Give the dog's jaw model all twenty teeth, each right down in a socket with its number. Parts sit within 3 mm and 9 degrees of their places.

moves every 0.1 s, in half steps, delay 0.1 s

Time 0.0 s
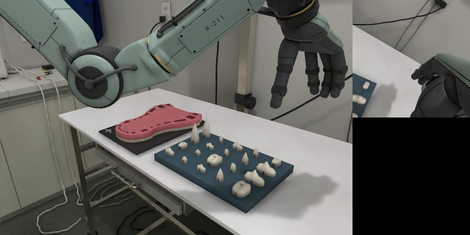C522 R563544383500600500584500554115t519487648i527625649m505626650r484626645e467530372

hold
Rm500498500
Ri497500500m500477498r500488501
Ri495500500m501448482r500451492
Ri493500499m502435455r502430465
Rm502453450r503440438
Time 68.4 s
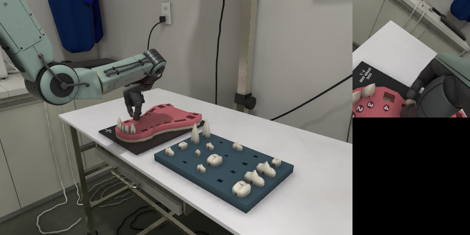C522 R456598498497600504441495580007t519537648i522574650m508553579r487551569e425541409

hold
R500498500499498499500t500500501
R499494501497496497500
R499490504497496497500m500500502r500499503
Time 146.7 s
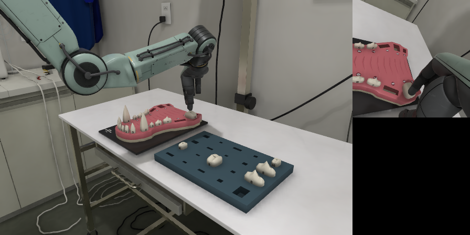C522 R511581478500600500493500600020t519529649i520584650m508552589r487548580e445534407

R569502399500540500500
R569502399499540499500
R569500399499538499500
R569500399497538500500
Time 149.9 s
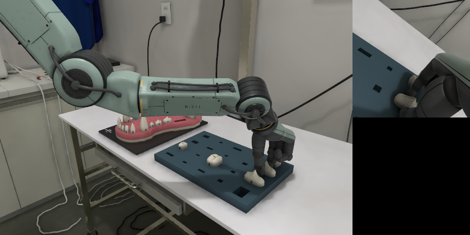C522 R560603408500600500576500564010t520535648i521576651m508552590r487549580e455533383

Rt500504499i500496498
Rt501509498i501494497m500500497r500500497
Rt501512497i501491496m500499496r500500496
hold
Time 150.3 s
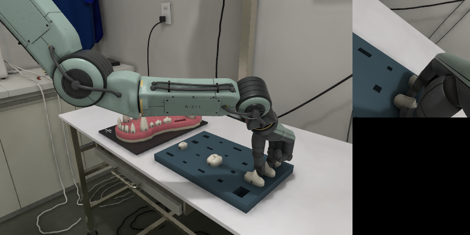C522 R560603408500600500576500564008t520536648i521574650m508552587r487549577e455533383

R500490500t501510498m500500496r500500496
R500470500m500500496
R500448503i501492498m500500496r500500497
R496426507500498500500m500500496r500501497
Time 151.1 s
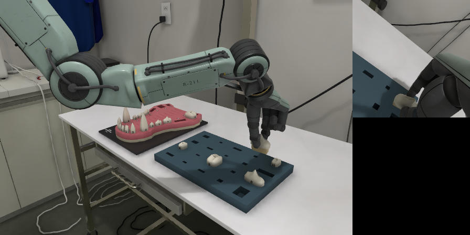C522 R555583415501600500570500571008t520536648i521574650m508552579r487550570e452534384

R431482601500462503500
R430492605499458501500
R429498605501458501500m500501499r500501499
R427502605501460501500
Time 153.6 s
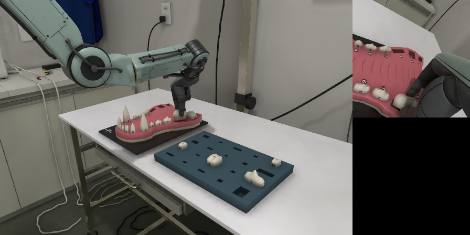C522 R501593492500600500472500596009t520536648i521574650m508554576r487551567e445532414

R500518500
R500514500t500507498i501493498
R500510500t500502499i500498499
Rt500499500i500501500
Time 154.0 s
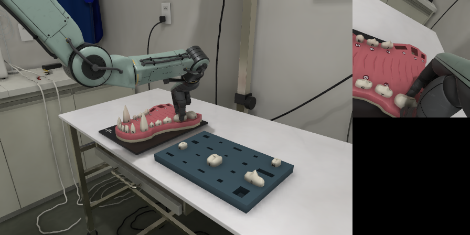C522 R501597492500600500472500596009t520537648i521574650m508554576r487551567e446532414

hold
R500500500t500499500
Rt500499500i500501500
Rt500496500i499503500
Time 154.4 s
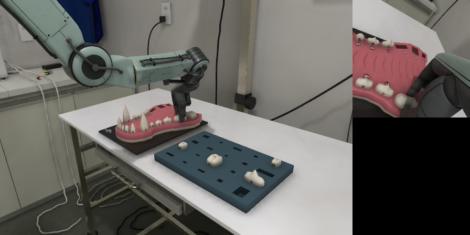C522 R501598492500600500472500596011t520535648i521576650m508554576r487551567e446532414

Rt500495500i499506499m500499503r500499503
Rt500496500i499505500m500498505r500499506
Rt500499500m500499509r500499506
R499484499m500498506r500499507
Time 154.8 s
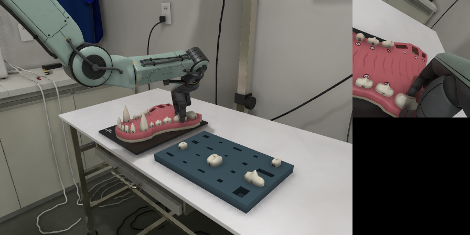C522 R501598492500600500472500596017t519531648i520581650m508553579r487551570e446532414

R499464499m500498505r500499506
R503448494500502500500i500499500m499499504r500498505
R509442486499506501500r500499503
R523454458499514501500
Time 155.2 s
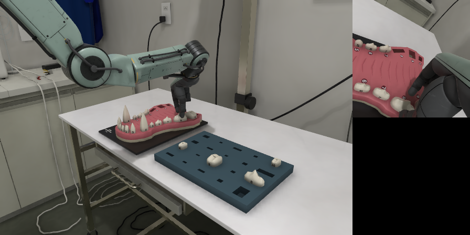C522 R501591492500600500472500596017t519531648i520583650m508550586r487549578e445532413

R539474425501526501500m500501502
R549490402501534501500
R554498392499538501500t500498501i500501500
R555500387497538500500m500501501
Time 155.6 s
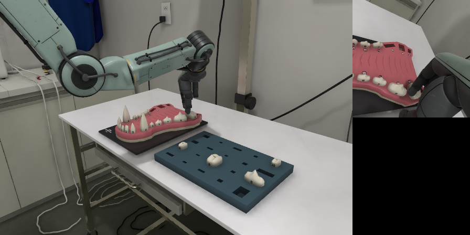C522 R509584477500600501490499599017t519531648i520582650m508551588r487548579e443536405

R558502388499540499500m500501501
R558502388500540500500
R556502386499540501500
R558502388497540500500
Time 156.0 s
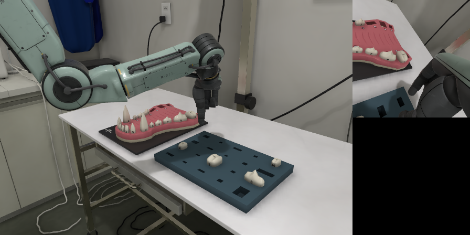C522 R521584453499600501520499598020t519529649i520584650m508552589r487548580e440539394

R558502388499540499500
R558500388499540499500
R558500388497538500500
R558502388497538500500
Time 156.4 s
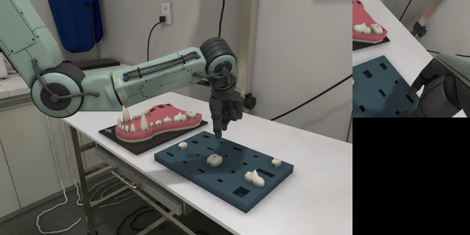C522 R534584428499600501548499588020t519529649i520584650m508552590r487548580e440540387

R556504389499540499500
R551514403499536499500
R542526420499528499500
R526534449497518500500
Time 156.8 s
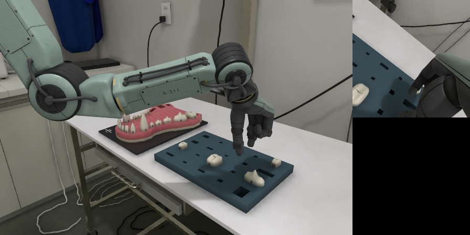C522 R546586404499600501571500571020t519529649i520584650m508552590r487548580e443539381

R512538478496508499500
R503528494497502497500
hold
R501500501
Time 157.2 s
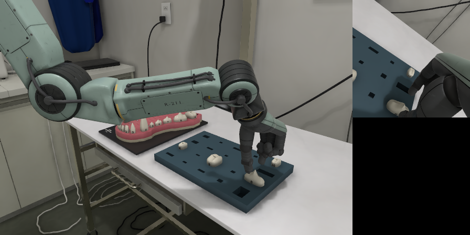C522 R549593397499600500576500564020t519529649i520584650m508552590r487548580e444538379

hold
hold
hold
R500510500
R500522500t500503500i500497500
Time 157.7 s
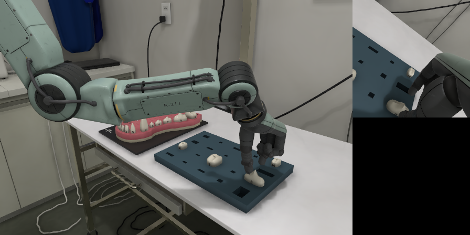C522 R549593397500600500577500564020t519529649i520584650m508552590r487548580e443538379

R501534501t500506499i500496499
R503538500t501509498i501492498m500500497r500500497
R500532500t500504500i500497500m500501500r500500501
R499524499t500503500i500498500m500500501r500500501
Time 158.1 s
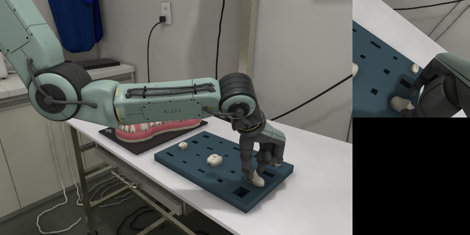C522 R550600397500600500576500564012t519534648i520579649m508552589r487548579e444538379

Ri500499501
R499504501t500504500i500496500
Rt500504500
Rt500501500i500499500
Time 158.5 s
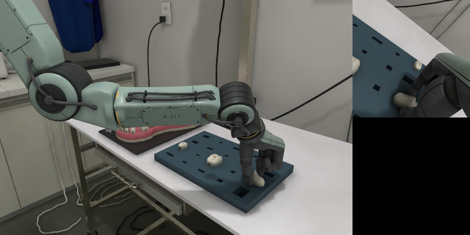C522 R549603397500600500576500564009t520537649i521577650m508552590r487548580e444538379

Rt501504499i501496499m500500499r500500499
Rt501508498i501492498m500500496r500500496
R500498500t501510497i501490497
R500480500m500500496r500500496
R500458500t501511497i502490497m500500496r500500497
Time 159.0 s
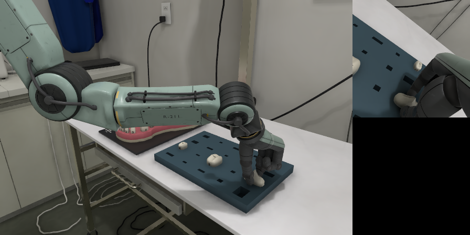C522 R549603397500600500576500564007t520538649i521576650m508552587r487549577e444538379

R499434504500502500500m500500496r500500497
R491420514501504501500m500500496r500500497
R478424538500510500500i501491498m500500496r500501497
R461440563499516501500
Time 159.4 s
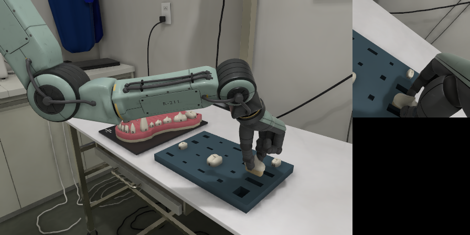C522 R549589399500600500577500563007t519538649i521575650m508552582r487549573e443539380

R445462587500522503500m500500496r500501497
R438478603501526501500
R434490610500528500500i501490497m500501497r500501497
R434496610500528500500
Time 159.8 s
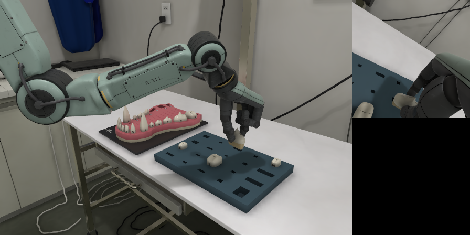C522 R538580416500600500587500550007t519538649i521576650m508552577r487550569e431543386

R435500605500528500500
R437500604501528501500m500501500r499501499
R437500604501528501500
R437500604501526501500
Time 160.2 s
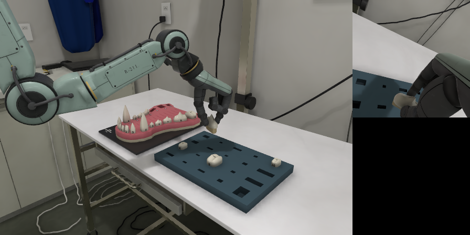C522 R523579440500600500595500530007t519538649i521575650m508554576r487551568e421545391

R437500604501526501500
R435500605501528501500
R434500610500528500500
R434500610500528500500
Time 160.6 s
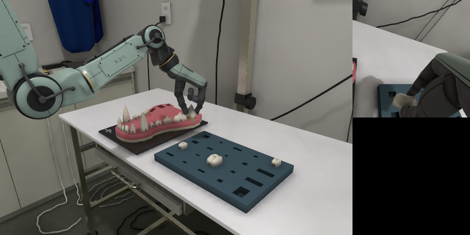C522 R509579463500600500600500509008t519538649i521575650m508554576r486551567e419545399

R435500608501528501500
R435500608501528501500
R434498610501530501500
R432498608501530501500
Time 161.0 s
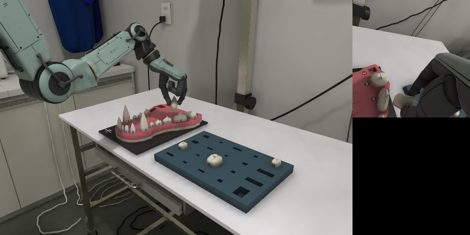C522 R494580487500600500599500487008t519538649i521575650m508554576r486551567e421540414

R437498604501526501500
R441498597501524501500
R448502584500522503500
R457512570500518503500
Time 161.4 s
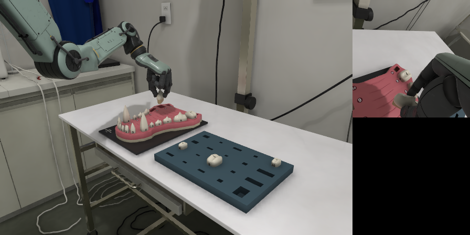C522 R480579510500600500594500467008t519538649i521575650m508554576r486551567e421530435

R464520558501516501500
R477526537500510500500
R491530517500504500500
R499522504
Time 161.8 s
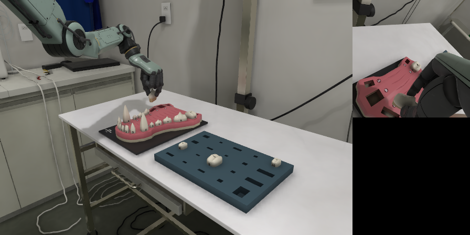C522 R472584523500600499590500456008t519538649i521575650m508554576r486551567e420519450

R500506500
hold
hold
R499514499
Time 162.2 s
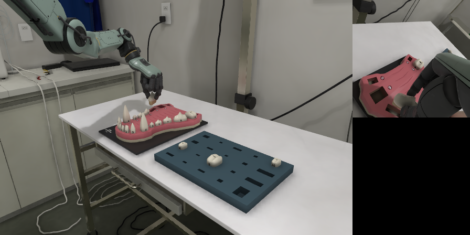C522 R472586523500600500589500455008t519538649i521575650m508554576r486551567e420518451

R496528499
R496532499
R499530499
R500526500
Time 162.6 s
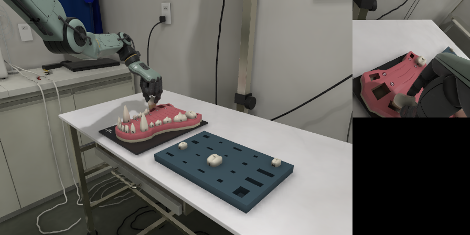C522 R471591523500600500589500455008t519538649i521575650m508554576r486551567e420518451

R500522500
R500518500
R500514500t501508498i501493498
R500508500t500503499i500498499
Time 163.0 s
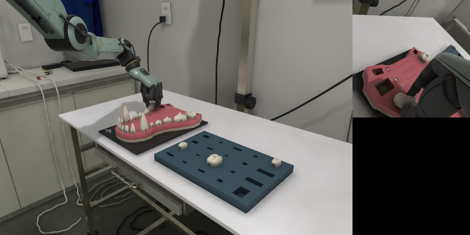C522 R471597523500600500589500455008t519538649i521575650m508554576r486551567e420516453

R500504500t500499500i500501500
hold
Rt500499500
Rt500499500i500501500
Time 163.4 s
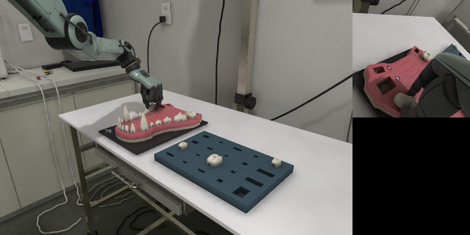C522 R471598523500600500589500455010t519536649i521577650m508554576r486551567e421516453

Rt500497500i499503500
Rt500494500i499505500m500499503r500499504
Rt500495500m500499504r500499506
Ri500502500m500499509r500499507
R500494500m500500506r501499507
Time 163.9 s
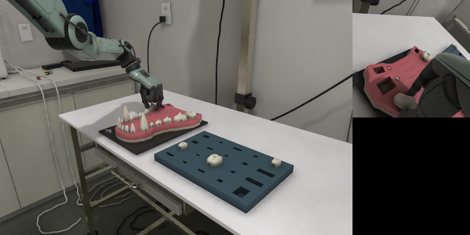C522 R471598523500600500589500455017t519532649i520582650m508553578r486550570e421516453

R499476499m500500503r501499506
R501460493m500500503r501499505
R509450477501502499500
R520454452500506500500r500499501
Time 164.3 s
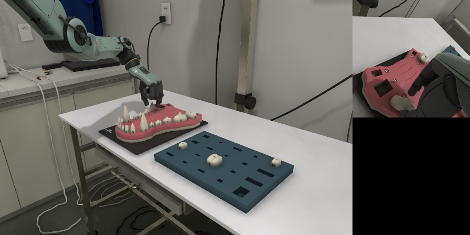C522 R471593523500600500589500455018t519531649i520582650m508553584r487549578e420518451

R533470423500512500500m499500503
R542486400500516500500
R547496387499518501500
R548500383497518500500m500500501
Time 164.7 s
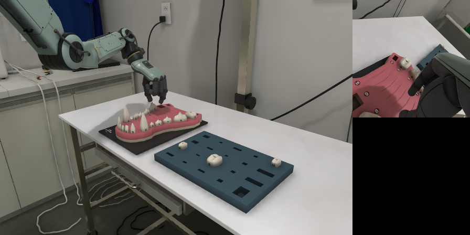C522 R478586507500600501586501449018t519531649i520582650m508552588r487548579e421529438

R549502382499518499500m500500501
R549502382499518499500
R549500382497518500500
R548500383497518500500
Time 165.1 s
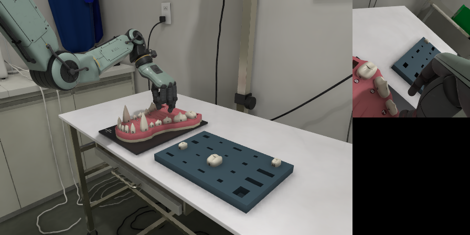C522 R488586482500600501578501438017t519531649i520582650m508552589r487548579e422537421

R548502383497518500500
R547504387499518499500
R541514401499516499500
R532524421499512499500
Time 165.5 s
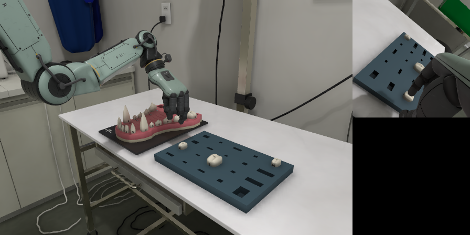C522 R499586456500600501569501428017t519531649i520582650m508552589r487548579e422542408

R519532454499508499500
R507534482
R503520497
hold
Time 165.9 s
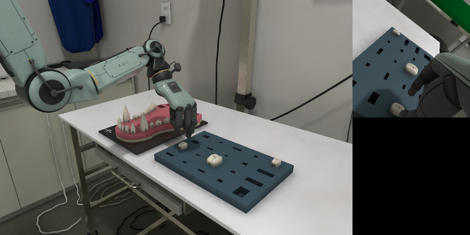C522 R503592445500600501564501423017t519531649i520582650m508552589r487548579e422543403

hold
R499510501
R499522501t500502500i500498500
R499532501
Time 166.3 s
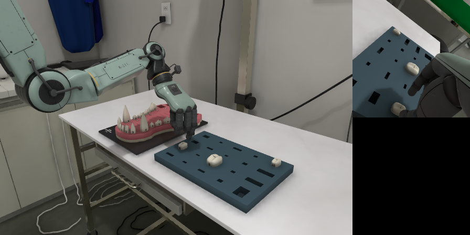C522 R504594445500600500564500423017t519531649i520582650m508552589r487548579e421543403

R499536499t501506499i501494499m500500498r500500498
R499532499t500502500i500497500m500500501r500500501
R499524499t500504500i500495500m500500501r500500501
R500512500
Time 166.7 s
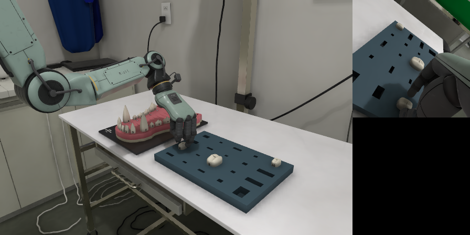C522 R503601445500600500564500423011t520535648i521578650m508552588r487548579e421543403

Rt500503500i500495500
R500500500t500504500i501495500
Ri501495500
Rt500501499i500498499
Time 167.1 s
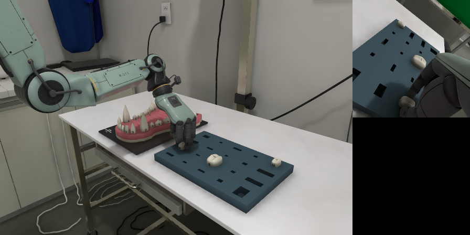C522 R503603445500600500564500423007t519537649i521574651m508552590r487548580e421543403

R500500500499500501500t501505498i501494498m500500498r500500498
Rt501509497i501491497m500499496r500500496
Ri501491497
R500496500t501509498i501491497m500500496r500500496
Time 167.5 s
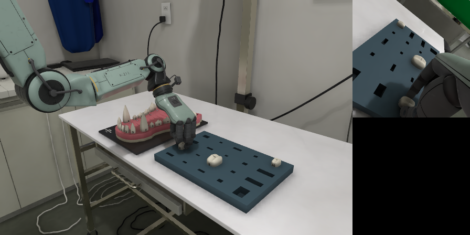C522 R503603445500600500564500423006t520538648i521573650m508552588r487548578e421543403

R500478500m500500496r500500497
R500456500m500500496r500500497
R500432506501498499500t501510498m500500496r500500497
R497418517500494500500
